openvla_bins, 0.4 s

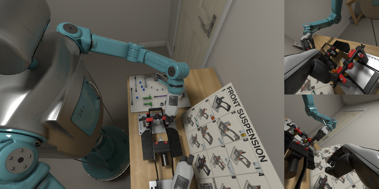R 159 254 526, 41 8 91, 29 -96 -4, 12, tips 15 33 124, 21 60 125, 4 60 125. L 121 104 666, 6 58 82, 14 -81 56, 6, tips 16 -32 124, 16 -62 126, 7 -45 70. Base. Camera 732, -6 -55 -83

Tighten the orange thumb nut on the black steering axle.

128 128 128 128 128 128 32 128 128 128 128 128 128 128 128 128 128 128 128 128 128 128 0 126 122 127 129 135 126 128 128 128 128 128 128
